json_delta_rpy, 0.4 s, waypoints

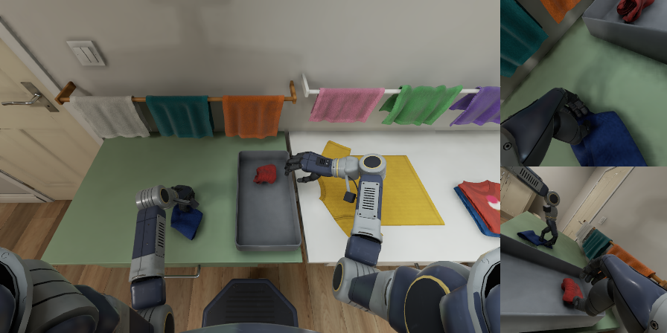R 486 -155 953, 17 44 -88, 33 82 47, 37, tips 15 21 124, 21 73 125, 4 73 125, -13 73 122, -28 76 109. L 430 239 819, -16 2 -99, -97 17 17, 14, tips 16 -39 121, 21 -68 124, 4 -70 123, -12 -70 122, -28 -72 109. Base. Head 0 55. Camera 105 0 1558, 57 0 -82, 0 -100 0

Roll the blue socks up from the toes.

{"right": {"position": {"x": -0.1, "y": 0.0, "z": 0.0}, "grip": 0.39, "thumb": {"thumb_x": 0.1, "thumb_y": -0.1, "thumb_z": 0.0}, "index": {"index_x": -0.1, "index_y": -0.7, "index_z": 0.0}, "middle": {"middle_x": 0.0, "middle_y": 0.1, "middle_z": 0.0}, "ring": {"ring_x": 0.0, "ring_y": 0.1, "ring_z": 0.0}, "little": {"little_x": 0.1, "little_y": -0.5, "little_z": 0.0}}, "left": {"position": {"x": -1.5, "y": 0.3, "z": -1.8}, "rotation": {"roll": 0.0, "pitch": 0.4, "yaw": 0.0}, "grip": 0.21, "thumb": {"thumb_x": -1.2, "thumb_y": 6.4, "thumb_z": 2.9}, "index": {"index_x": 0.0, "index_y": 0.0, "index_z": 1.0}, "middle": {"middle_x": 0.0, "middle_y": 0.7, "middle_z": 1.1}, "ring": {"ring_x": 0.0, "ring_y": 4.7, "ring_z": 0.0}, "little": {"little_x": 0.0, "little_y": 4.0, "little_z": 0.0}}, "base": {"forward": 0.0, "left": 0.1, "turn_left": 0.0}}
